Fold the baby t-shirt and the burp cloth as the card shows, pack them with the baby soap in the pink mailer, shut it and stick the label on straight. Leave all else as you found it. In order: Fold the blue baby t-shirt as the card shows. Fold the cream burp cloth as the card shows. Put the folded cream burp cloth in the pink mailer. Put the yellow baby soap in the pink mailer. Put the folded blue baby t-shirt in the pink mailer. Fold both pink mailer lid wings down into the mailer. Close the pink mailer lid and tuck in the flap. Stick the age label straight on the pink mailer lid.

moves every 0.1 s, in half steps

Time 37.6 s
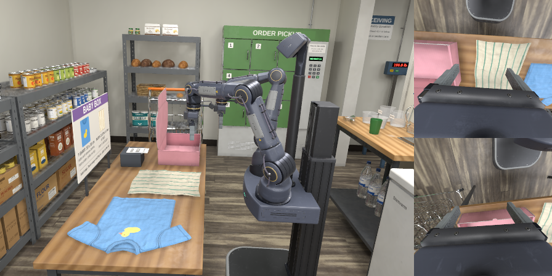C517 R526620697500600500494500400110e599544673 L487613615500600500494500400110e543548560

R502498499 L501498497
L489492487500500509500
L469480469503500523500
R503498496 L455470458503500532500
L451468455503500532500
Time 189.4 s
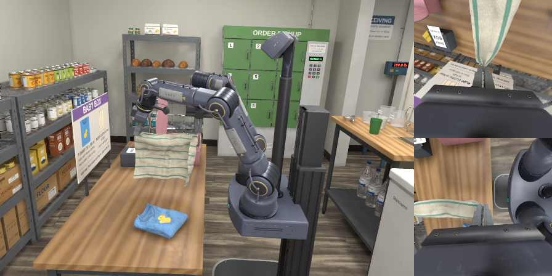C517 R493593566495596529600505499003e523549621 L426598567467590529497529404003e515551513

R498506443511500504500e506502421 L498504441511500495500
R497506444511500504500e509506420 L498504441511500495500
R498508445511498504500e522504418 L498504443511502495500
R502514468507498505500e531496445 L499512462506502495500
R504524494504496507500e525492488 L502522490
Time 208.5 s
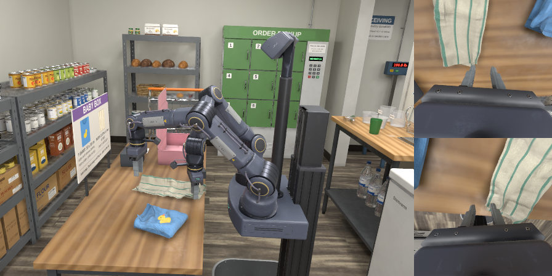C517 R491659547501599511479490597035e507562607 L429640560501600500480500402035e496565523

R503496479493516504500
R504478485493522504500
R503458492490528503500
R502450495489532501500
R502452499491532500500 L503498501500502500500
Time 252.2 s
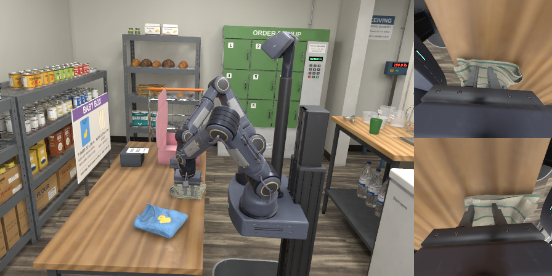C517 R475664580497597475599500488040e518553634 L485663560504593535401500511020e513561485

R519498488500492500500e503496492 L526500494500492500500
R519498488500490500500e503498492 L526500494500492500500
R518500491500490500500e501500497 L524500495500490500500
R518500491500490500500e499500498 L523500493500490500500
R518500491500492500500e499500498 L526500494500492500500
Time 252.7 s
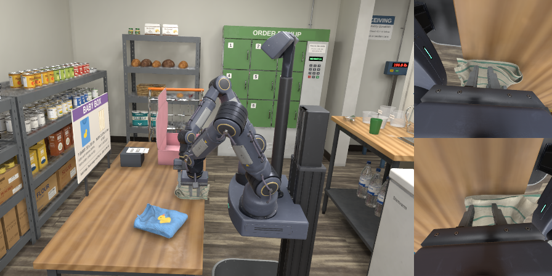C517 R480664577499597475600500496040e519552633 L491663558501593536400500503020e519557485

R517500489500492500500e499500498 L523502493500492500500
Re499500498 L514500497
L506500499
R503500501
hold
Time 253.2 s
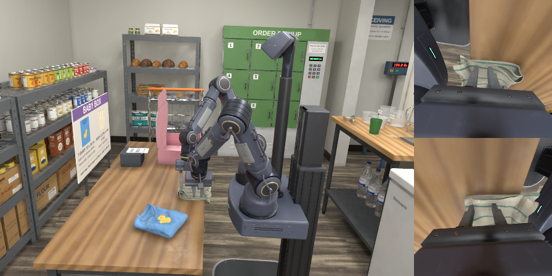C517 R482664576500597475600500501040e519552633 L495663557499593536400500499020e522555485

R503498501
R500486500 L503486501
R500470500 L503470501
R502460499 L501460502500500500500
R503458501500500500530 L500458500500500500540
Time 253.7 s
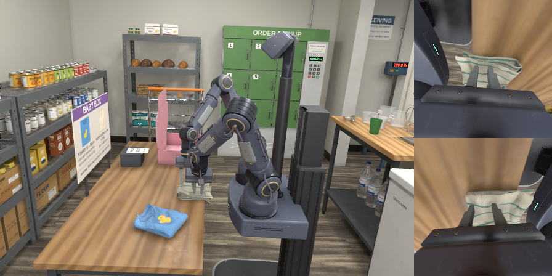C517 R482659576500597475600500501040e522551634 L495659557499593536400500499020e527553485

R511444508 L491446487500500500540
R519432515 L482432469500500500540
R518450513 L487448473500500500540
L495478489500500500540
R501498502 L500498500500500500534
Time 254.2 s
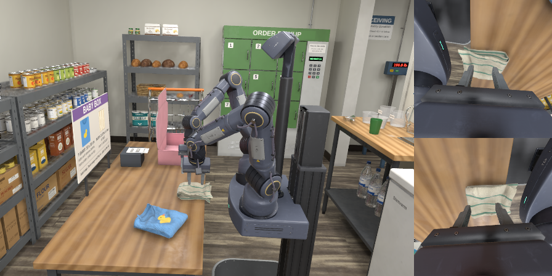C517 R485646578500597475600500501064e532547639 L492646552499593536400500499050e539549485

hold
L503500501500500500500
hold
hold
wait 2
B498500500
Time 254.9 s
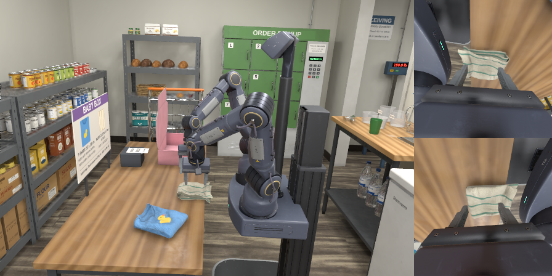C517 R485646578500597475600500501070e532547639 L492646552500593536400500499070e539549485

B490501500
B477502500
L506496499 B463504500
B451505500
B444505499
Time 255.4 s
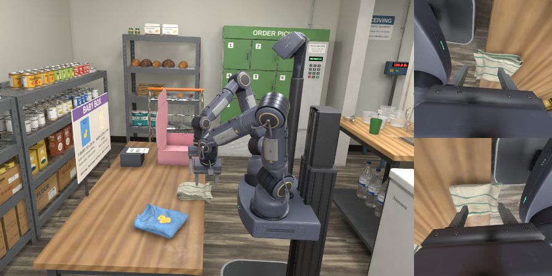C517 R500646576500597475600500501070e547547636 L507646550500593536400500499070e555549482

B441505499
B440505500
B442505500
B450505500
B459504499
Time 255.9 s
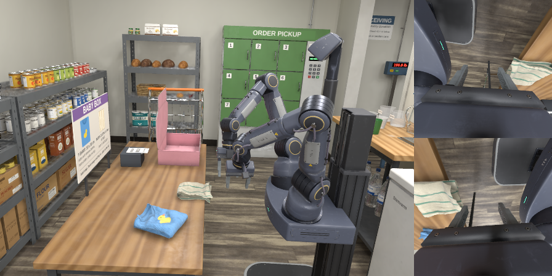C517 R531646571500597475600500500070e578547632 L538646545499593536400500499070e585549478

B470503500
R498500501 B482502500
hold
hold
hold
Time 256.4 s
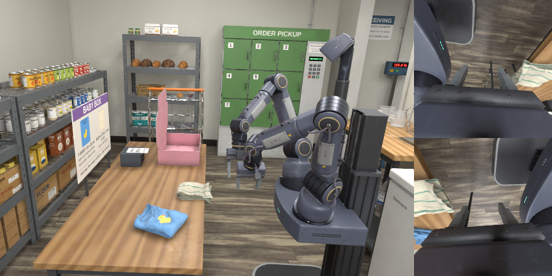C517 R539646570500597475600500500070e586547630 L546646544500593536400500499070e593549476

hold
hold
R495502509500500513500 L489502505498500514500
R487506515501502529500 L475506508495500527500
R487506518501502533500 L471506510495500531500
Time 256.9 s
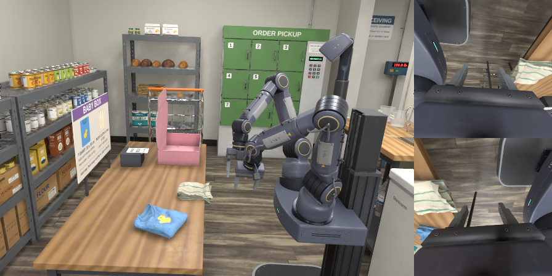C517 R538647571490596475600510500070e589546631 L543647545491593534400490499070e594549477

R485504519501502533500 L471506510496500533500
R483504520503502532500 L471504510496500533500
R485504519503502532500 L471504510496500533500
R485504519501500533500 L471504510496500533500
R487502518500500531500 L474502511495500531500
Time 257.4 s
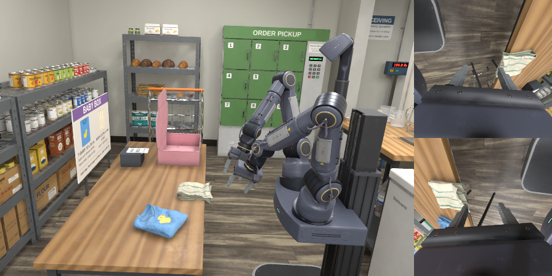C517 R533649576461589476592540499070e597543630 L535649547463587531408461500070e593547482

R491502513501502524500 L479500508496500524500
R494500510502502517500 L487500504497500517500
R493500508501500515500 L490500503498500514500
R493498508501502515500e514492464 L490500503498500514500
R498500505501500511500e513494467 L490500503498500514500e490498512
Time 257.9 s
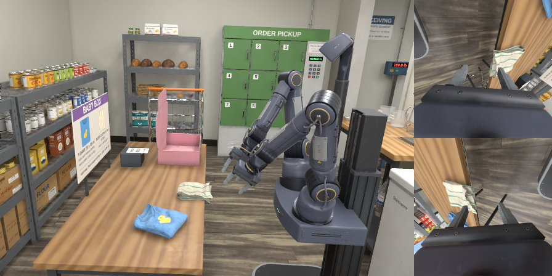C517 R530649579446581477583555498070e602541622 L531649549448581529416446502070e590546485

R500508509504500509500 L490504503498498514500
R496512504502500513500 L491508504498498514500
R487508495500502518500e460510518 L491508504501500515500
R488506493498500519500e463510507 L489508505501500515500
R488508493499500521500e452514502 L488512504499498521500
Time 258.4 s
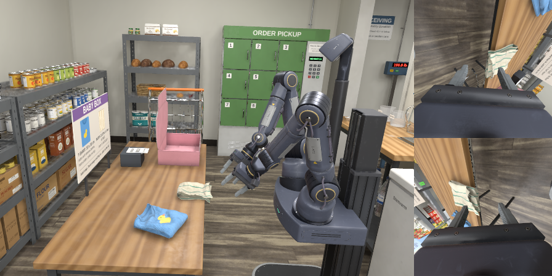C517 R528652579436573478575566499070e595543622 L527651550438573528424435502070e582548487

R481514494500500527500 L483516506498498528500
R478520491501500533500 L478520511501498533500
R479520488499500534500 L477520512502498535500
R479518490500498536500 L480518510500498536500
R480520492500498536500 L480518510498498537500
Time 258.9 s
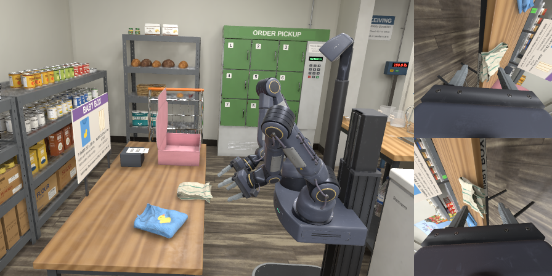C517 R523656577419555478557582499070e572552615 L522656552421555526443418501070e555563494

R484516495501500529500 L484514508499500530500
R492506497501502515500 L493506504501500515500
hold
hold
hold
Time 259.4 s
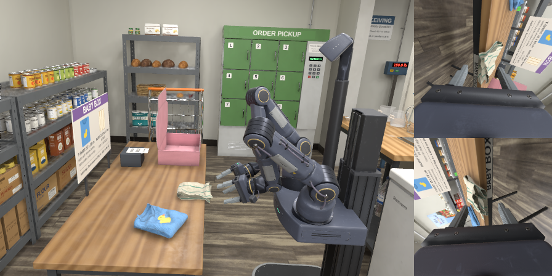C517 R520659576412541478542591499070e562560608 L520659553413541526458409501070e545573499

hold
hold
L500498500
R501498502
hold
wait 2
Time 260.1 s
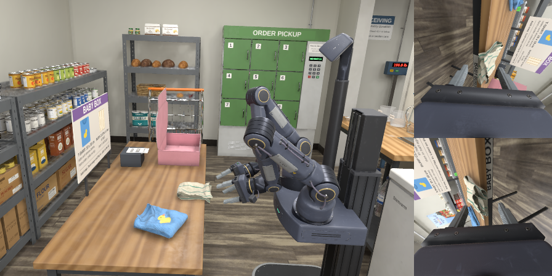C517 R520659576412541478542591499070e562560608 L519659553413541526458409501070e545572499

R487508500499500494506e487510546 L486506503499500494507
R470514502498500487513e488510566 L470512506498500487514
R460514504499500485500 L462516510499500485500
R462512501500498487520 L463516507499500485520
R463516503499498485500 L463514507501500484500
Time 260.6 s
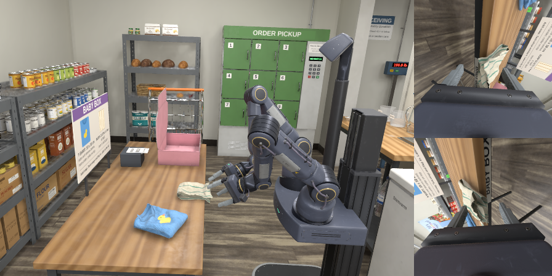C517 R511663576417551477552585499081e561561618 L510663555418551526447415501090e548570496

R463514503499500485500 L465514506499500485500
R470506502 L470508503500500491500
R476500501 L474500502
R476498501 L476496501
R476498501 L479496502
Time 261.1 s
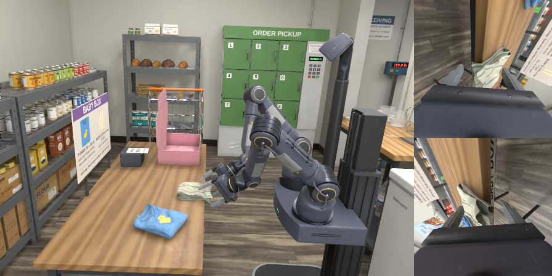C517 R503664577420555477557582499090e561561621 L502664556421556526443418501090e549569494

R478496500 L478498500
R480496501 L479498502
R487498502 L487498500
L498498501
R501498502500500500500
hold
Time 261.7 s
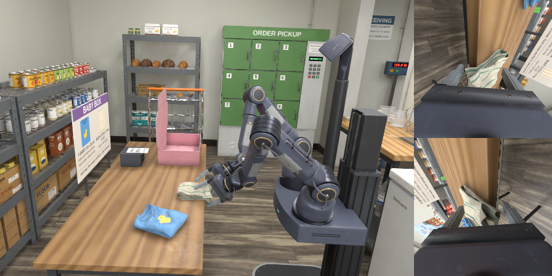C517 R499664577420555477557582499090e561561621 L498664556421556526443418501090e549569493

R502498499
R502496499500500500492 L502496499500500500493
R502488499 L502488499
R502480499500500500485 L503480501500500500485
R504476500 L503476501
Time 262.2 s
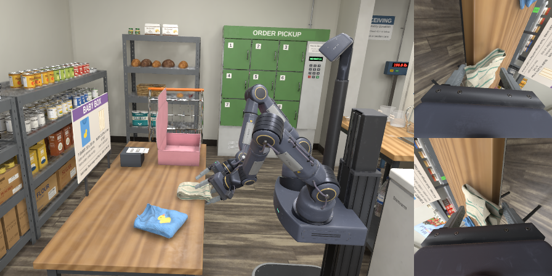C517 R499661577420556477557582499079e563560622 L498661556421556526443418501075e551568493

R503476501500500500479 L503476501500500500485
R503484501 L503482501
R504490498500500500490 L504492500500500500490
R504494500 L504496500
R504496500500500500491 L504496500500500500491
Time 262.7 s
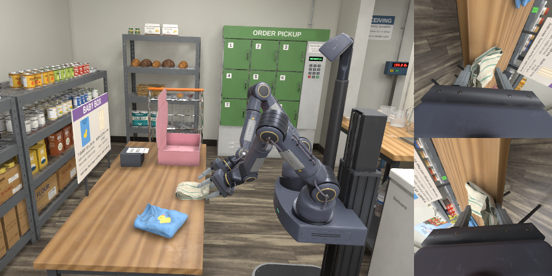C517 R500658577420556477557582499048e566557622 L499658556421556526443418501048e554565493

R507502501 L506500499
R507506501500500500491 L509506500500500500491
R507508501 L509508500
R508508498500500500490 L506508499498500501491
R508508498 L506508499
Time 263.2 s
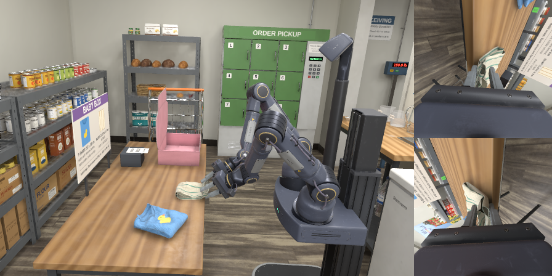C517 R501660577420556477558582499027e565558622 L501660556421556525443418502028e553566493

R509506500501500502490e494504492 L507508501500500500490
R507506501e494504492 L507506501
R506508499500500500491e494506496 L508506498501500502491
R507508501e493506499 L509508500
R509508500500500500495e493506499 L507508501500500500495
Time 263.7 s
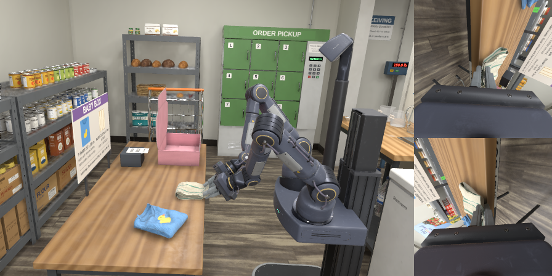C517 R503663577420556478557582499004e563559621 L502662556421555526443418501004e551568493

R509508500e492506497 L507506501
R507506501 L507506501
R504502500 L506504499
hold
hold
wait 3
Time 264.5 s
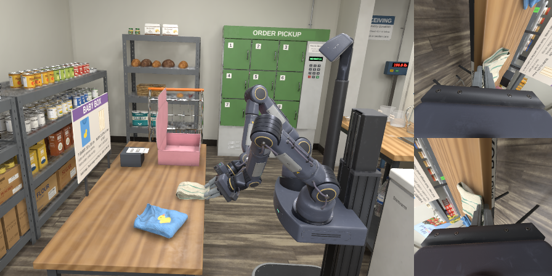C517 R504664577420555478557582499004e562560620 L503663556421555526443418501004e550569494

R496478502499500494500 L496478500499500494500
R492454502499500489500 L491456500498500487500
R489446501500500487500 L489446501499500485500
R487450500501500484500 L487450500499500485500
R485454501501500484500 L487454500499500485500
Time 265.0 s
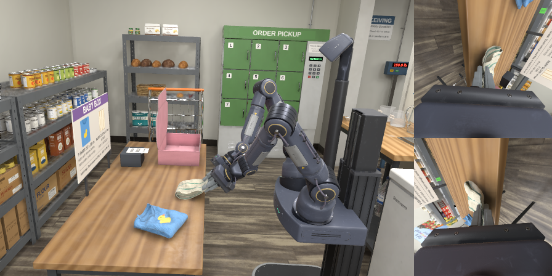C517 R501654577426563477565576499004e574552622 L500654556427563525435424502004e562558493

R487454502499500485500 L487454500499500485500
R489458501499500485500 L488456499499500485500
R489460501499502485500 L489458501500500487500
R488458499500502487500 L489456501501498488500e535478512
R490454498499500489500e550492397 L492454497501498488500
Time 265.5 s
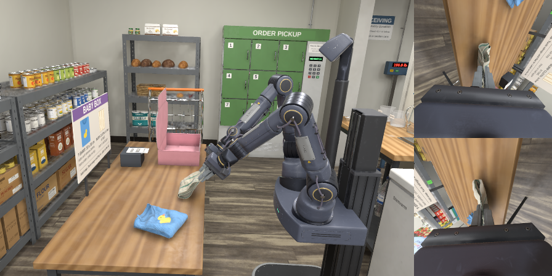C517 R497643577436573477575566498004e589545605 L497642556435572525426433501004e574550496

R491450500500500491500 L493454499498500487500
R493452504501502488500 L494454501498500487500
R493452504501500488500 L495456503500500487500
R495452503501500488500 L496454500501500488500
R495456503501500488500 L494454501501502488500
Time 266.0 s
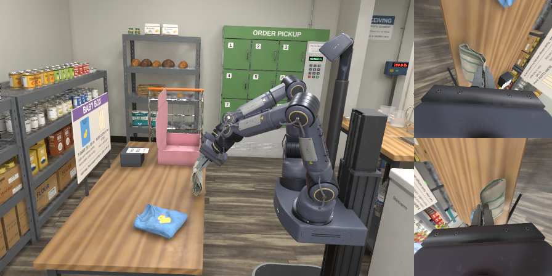C517 R495629577443579477581558499004e597545589 L494629556444579525419442501004e577550491

R494456501499500489500 L494454501498500487500
R496452502499500489500 L498452501499500489500
R501450502 L504450503499500494500
R504448500500500496500 L505448502500500496500
R505446502500500496500 L505446502500500496500
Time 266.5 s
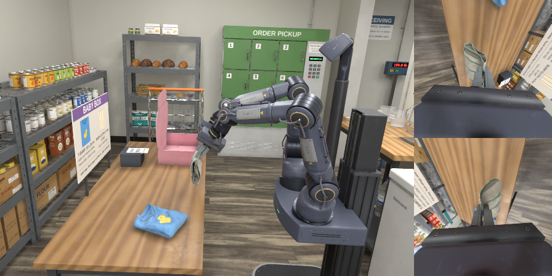C517 R494618577449583477585552499004e599546586 L493617556450583525414448502004e578550489

R505448502499500494500 L504448498500500496500
R504448500 L504448500500500496500
R504448500500500496500 L504448500500500496500
R504448500500500496500 L505448502500500496500
R503464501500500496500 L504464503
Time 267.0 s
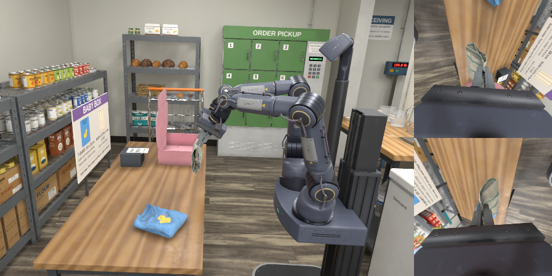C517 R495602577453585477588548498004e600545586 L494602556454585525412452502004e580549489

L503484501499500498500
hold
hold
hold
hold
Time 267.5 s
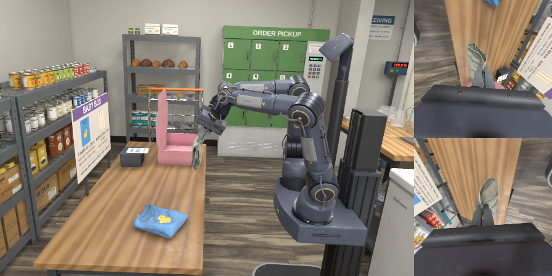C517 R495600577454586477588547498004e600545586 L494600556455586525412453502004e579549489

hold
B501496500
B503489500
B506481500
B508473500
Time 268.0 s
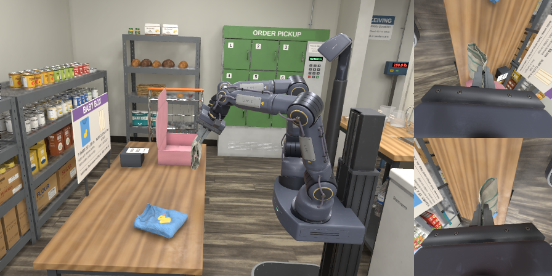C517 R494600581454586477588547498004e599545591 L493600560455586525412453502004e578549494

B510467500
R504498500 B512459500
L502498504 B514454500
B516448500
B517443500
